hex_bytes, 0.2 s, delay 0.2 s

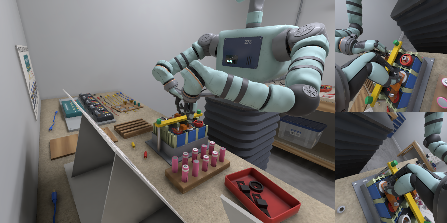R 69 257 700, 0 100 1, 86 0 -51, 1, tips 13 30 104, 14 50 105, 5 37 59. L 86 242 584, 0 100 0, 10 0 -99, 10, tips 13 -24 104, 13 -55 105, 5 -36 62. Base. Camera 378, 1 34 94, 100 -2 0

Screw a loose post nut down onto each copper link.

80A7F37F67FC800B5EFFF8008008008008008008008008008057FA7FD800800800E1E800800800800800800800800800800800800
